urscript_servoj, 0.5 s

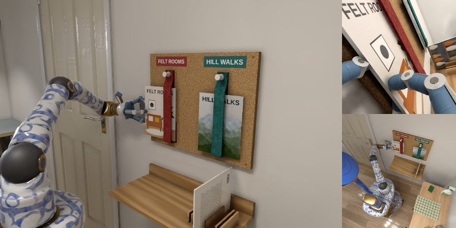R joints -44 54 -19 68 -70 99 -93, 611 83 324, 25 -97 3, -51 -16 -85, 45, tips 0 -41 147, -6 -3 133, -38 21 146. Torso joints 518. Base. Camera -174 -738 554, 74 64 -21, 65 -76 0
servoj([-0.7685, 0.9362, -0.3276, 1.1913, -1.2150, 1.7271, -1.6174])
rq_move(175)
set_thumb([0.000, -0.041, 0.147])
set_index([-0.006, -0.003, 0.133])
set_middle([-0.038, 0.021, 0.146])
set_torso([0.518])
set_base([0.000, 0.000, 0.0000])

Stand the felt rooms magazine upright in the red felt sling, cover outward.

servoj([-0.7348, 0.8688, -0.3483, 1.3332, -1.2451, 1.6399, -1.5528])
rq_move(170)
set_thumb([0.000, -0.035, 0.145])
set_index([-0.018, -0.011, 0.120])
set_middle([-0.028, 0.026, 0.145])
set_base([0.000, 0.000, 0.0001])
